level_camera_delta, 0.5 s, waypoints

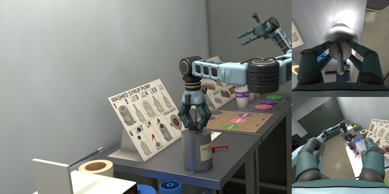R 485 133 1768, -60 7 -79, -70 44 57, 112, tips 19 -66 131, 19 66 131, -19 66 131, -19 -66 131. L 146 418 1359, 0 100 0, 79 0 -61, 37, tips 19 26 131, 19 -27 130, -19 -28 130, -19 27 131. Base. Camera 1389, -2 21 98, 100 9 0

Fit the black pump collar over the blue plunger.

R500500500500500500500 L500500499500485500507t500505500i500495500m500495500r500504500 B500500500
